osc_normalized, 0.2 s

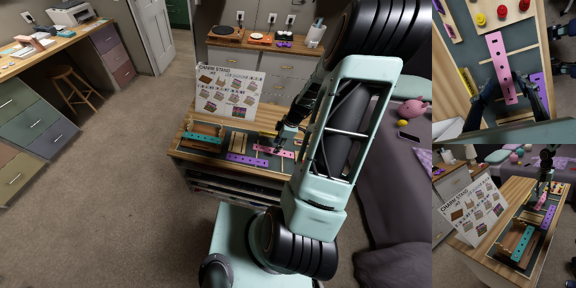R 485 -68 79, 0 0 -100, -100 4 0, 59. Base. Camera -11 151 731, 54 13 -83, 23 -97 0

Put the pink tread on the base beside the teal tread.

[0.000, -0.001, -0.009, 0.003, 0.002, -0.006, 0.15, 0.000, 0.000, 0.000]
